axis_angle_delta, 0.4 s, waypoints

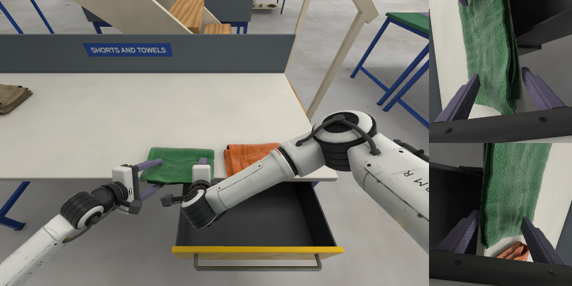R 475 39 814, 74 3 -67, 67 0 74, 79. L 471 199 813, 72 -35 -61, -65 0 -76, 78. Base. Head 0 49. Camera 148 0 1356, 65 0 -76, 0 -100 0

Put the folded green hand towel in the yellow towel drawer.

right position: -0.1 0.0 1.7; rotation: 0.55 -0.13 0.83 0.1; gripper: 4.2
left position: 0.1 0.0 1.6; rotation: -0.09 -0.62 -0.78 0.1; gripper: 4.5
base: 0.0 0.0 0.0
